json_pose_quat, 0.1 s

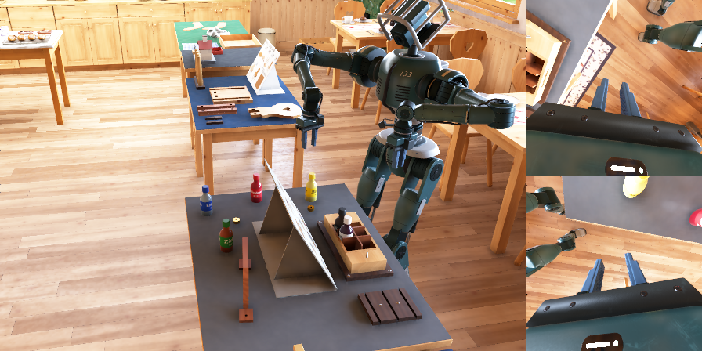R 480 -84 1033, 0 1 -100, 100 0 0, 38. L 349 272 1057, 0 -1 -100, -100 0 0, 22. Base. Camera 1710 1371 1904, -50 -72 -47, -83 56 1
{"right": {"position": [0.480, -0.084, 1.033], "rotation": [0.003, -0.706, -0.708, -0.002], "gripper": 0.038}, "left": {"position": [0.349, 0.272, 1.057], "rotation": [0.002, 0.707, -0.708, 0.003], "gripper": 0.022}, "base": [0.000, 0.000, 0.000]}

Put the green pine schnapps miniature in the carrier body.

{"right": {"position": [0.480, -0.085, 1.032], "rotation": [0.004, -0.706, -0.708, -0.002]}, "left": {"rotation": [0.001, 0.707, -0.708, 0.003]}, "base": [0.004, -0.009, 0.003]}
